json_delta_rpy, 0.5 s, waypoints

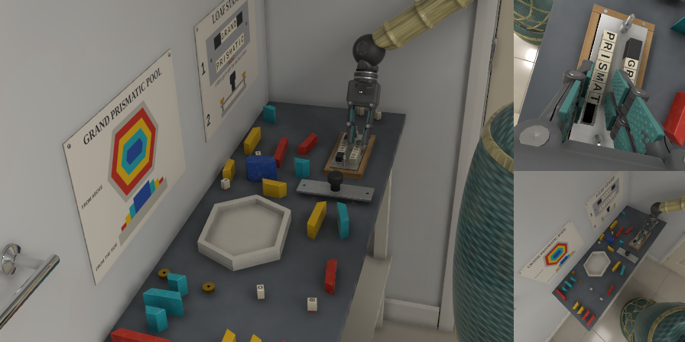R 666 -292 903, -21 45 -87, 91 42 0, 25. Base. Camera -259 1017 1791, 60 -60 -52, -73 -68 -5

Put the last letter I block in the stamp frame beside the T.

{"arm": {"position": {"x": 22.3, "y": 23.9, "z": 44.5}, "rotation": {"roll": 0.1, "pitch": 0.0, "yaw": -7.5}, "grip": 0.31}, "base": {"forward": 0.1, "left": 0.0, "turn_left": 0.0}}
